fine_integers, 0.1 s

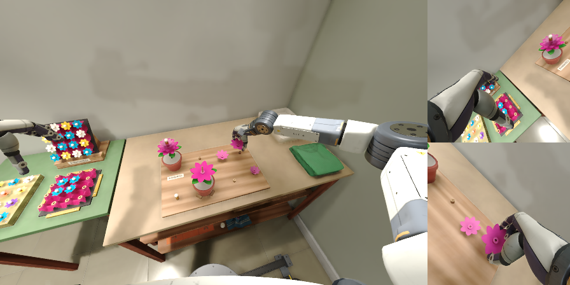R 640 -136 119, -2 5 -100, 88 47 0, 42, tips 15 6 124, 15 83 125, 6 43 71, -10 40 64, -21 39 58. L 403 477 334, 0 0 -100, -100 0 0, 96, tips 15 12 123, 21 -106 124, 4 -106 125, -13 -107 122, -28 -104 102. Base. Head -1 45. Camera 131 -2 639, 71 -1 -71, -2 -100 0
63951,-13616,11918,-15870,-26593,-424,4218,1514,631,12411,1495,8350,12543,607,4349,7141,-957,4027,6360,-2106,3932,5752,40337,47726,33429,22212,-22216,-1,9600,1503,1201,12308,2111,-10567,12423,399,-10621,12530,-1256,-10689,12155,-2816,-10437,10222,0,0,0,-175,7863

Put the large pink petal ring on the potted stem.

60504,-10457,15418,-15402,-26861,-412,3968,1522,778,12417,1516,8134,12546,609,4350,7154,-971,4041,6330,-2139,3931,5764,40338,47742,33427,22215,-22217,-9,9600,1503,1201,12308,2111,-10567,12423,399,-10621,12530,-1256,-10689,12155,-2816,-10437,10222,5,8,1,-151,7859
